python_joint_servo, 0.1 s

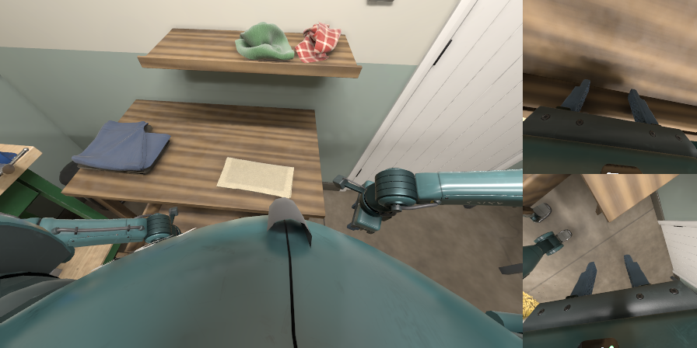R joints 87 55 -123 127 -126 65 11, 346 -230 880, 17 -6 -98, 93 -31 18, 50. L joints 30 60 -90 106 40 -52 64, 249 284 700, 0 -1 -100, 0 -100 1, 70. Torso joints 472. Base. Head 6 54. Camera 102 7 1390, 58 6 -81, 10 -100 0
right.servo_j([1.516, 0.963, -2.148, 2.217, -2.196, 1.137, 0.199])
right.gripper.move(0.050)
left.servo_j([0.531, 1.053, -1.572, 1.856, 0.690, -0.916, 1.112])
left.gripper.move(0.070)
torso.move(0.472)
base.move(0.000, 0.000, 0.000)
head.move(0.100, 0.948)

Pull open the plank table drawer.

left.servo_j([0.517, 1.059, -1.572, 1.869, 0.672, -0.916, 1.135])
